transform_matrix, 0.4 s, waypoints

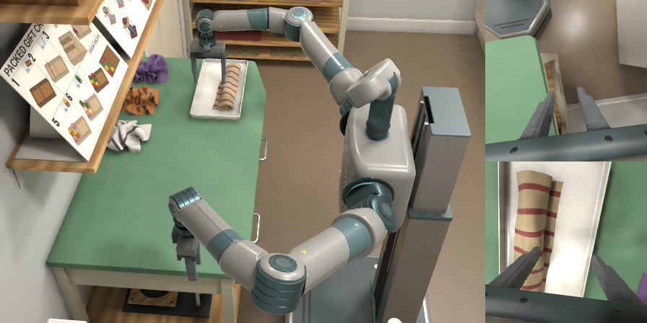R 624 -618 847, 0 0 -100, 100 0 0, 100. L 532 326 897, -1 0 -100, 1 100 0, 44. Base. Camera 289 1256 2195, 8 -72 -69, -100 -10 -2
right matrix: 0.004 1.000 0.000 0.624 1.000 -0.004 0.005 -0.618 0.005 0.000 -1.000 0.847; gripper: 0.100
left matrix: -1.000 0.013 -0.006 0.532 0.013 1.000 0.003 0.326 0.006 0.003 -1.000 0.897; gripper: 0.044
base: 0.000 0.000 0.000

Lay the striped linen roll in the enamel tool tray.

right matrix: 0.003 1.000 0.004 0.598 1.000 -0.003 0.002 -0.617 0.002 0.004 -1.000 0.860; gripper: 0.024
left matrix: -1.000 0.014 0.006 0.532 0.014 1.000 0.008 0.327 -0.006 0.008 -1.000 0.896
